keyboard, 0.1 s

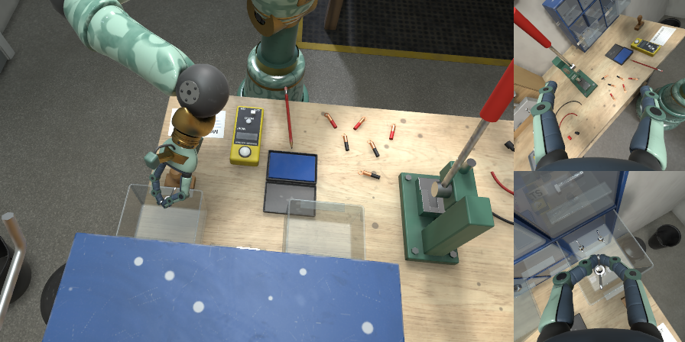R -121 529 220, -37 74 -56, -84 0 55, 0, tips 0 -5 96, 0 3 96. L 365 401 595, -49 56 -67, -57 38 73, 83, tips 0 50 96, 0 -49 97. Camera 775, 2 89 45, 100 -3 0

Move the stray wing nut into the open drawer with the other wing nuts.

R> a4 s3 e1
